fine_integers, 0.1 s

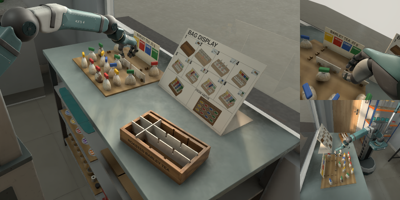R 183 -749 117, 30 -11 -95, -25 -97 3, 18, tips 15 30 124, 21 63 125, 4 64 125. Base. Camera -681 -14 642, 56 -60 -57, -71 -71 5
18309,-74867,11675,30083,-3802,4789,1804,1518,3027,12394,2121,6310,12505,402,6352,12500,0,0,0

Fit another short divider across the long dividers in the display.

18345,-74873,11666,30085,-3801,4795,1803,1522,3023,12391,2112,6305,12505,400,6344,12503,-1100,-19,411
